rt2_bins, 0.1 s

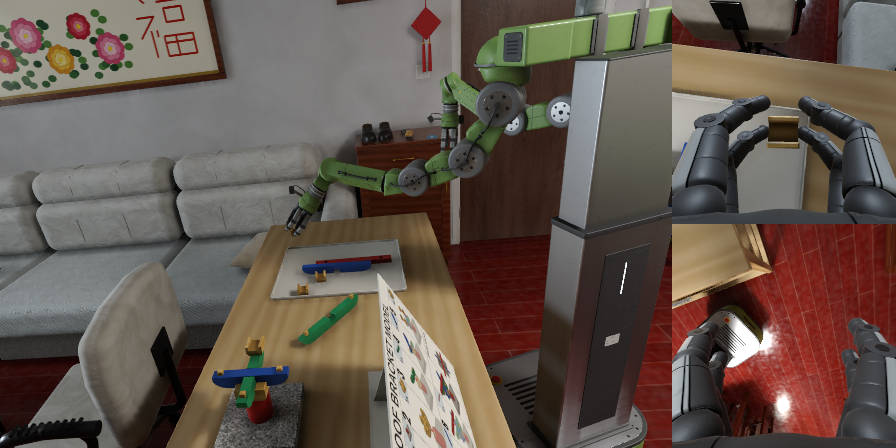R 636 41 249, 1 4 -100, 82 -58 -2, 126, tips 18 -74 147, 18 74 147, -18 74 147, -18 -74 147. L 492 749 113, 13 63 -76, 98 -21 0, 28, tips 18 22 147, 18 -22 147, -18 -24 147, -18 23 147. Base. Camera -878 889 705, 89 -20 -40, -26 -96 -12

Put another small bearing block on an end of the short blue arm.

0 128 128 128 128 128 128 0 128 128 128 128 128 128 128 128 128 128 128 128 128 128 128 128 128 128 199 128 128 128 128 128 128 128 128 128 128 128 128 127 128 128
